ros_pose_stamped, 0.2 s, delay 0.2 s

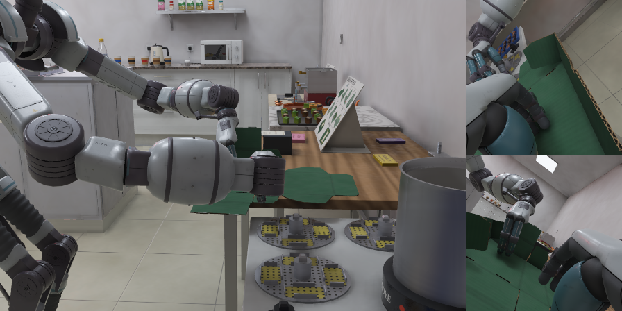R 815 -197 95, 4 61 -79, 6 79 62, 43, tips 21 26 153, 30 90 154, 6 90 155. L 721 48 75, 22 -2 -97, -5 100 -3, 43, tips 21 -26 153, 30 -90 155, 6 -90 154. Base. Camera 798 -1400 492, -5 97 -25, 100 5 -1
right_pose: {position: {x: 0.8153, y: -0.1965, z: 0.0952}, orientation: {x: 0.036, y: 0.945, z: 0.325, w: 0.009}}
right_gripper: {position: 0.0434}
right_thumb: {thumb_x: 0.0211, thumb_y: 0.0261, thumb_z: 0.1529}
right_index: {index_x: 0.0300, index_y: 0.0896, index_z: 0.1545}
right_middle: {middle_x: 0.0060, middle_y: 0.0902, middle_z: 0.1547}
left_pose: {position: {x: 0.7213, y: 0.0477, z: 0.0747}, orientation: {x: -0.029, y: 0.993, z: -0.011, w: 0.113}}
left_gripper: {position: 0.0435}
left_thumb: {thumb_x: 0.0212, thumb_y: -0.0262, thumb_z: 0.1532}
left_index: {index_x: 0.0300, index_y: -0.0900, index_z: 0.1545}
left_middle: {middle_x: 0.0057, middle_y: -0.0901, middle_z: 0.1545}
base: {forward: 0.0000, left: 0.0000, turn_left: 0.000}

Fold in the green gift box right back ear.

right_pose: {position: {x: 0.8178, y: -0.1966, z: 0.0841}, orientation: {x: 0.040, y: 0.947, z: 0.320, w: 0.008}}
right_gripper: {position: 0.0432}
right_thumb: {thumb_x: 0.0215, thumb_y: 0.0264, thumb_z: 0.1529}
right_index: {index_x: 0.0300, index_y: 0.0898, index_z: 0.1545}
right_middle: {middle_x: 0.0060, middle_y: 0.0903, middle_z: 0.1550}
left_pose: {position: {x: 0.7216, y: 0.0483, z: 0.0568}, orientation: {x: -0.031, y: 0.993, z: -0.018, w: 0.108}}
left_gripper: {position: 0.0447}
left_thumb: {thumb_x: 0.0289, thumb_y: -0.0260, thumb_z: 0.1540}
left_index: {index_x: 0.0290, index_y: -0.0920, index_z: 0.1545}
left_middle: {middle_x: 0.0058, middle_y: -0.0896, middle_z: 0.1550}
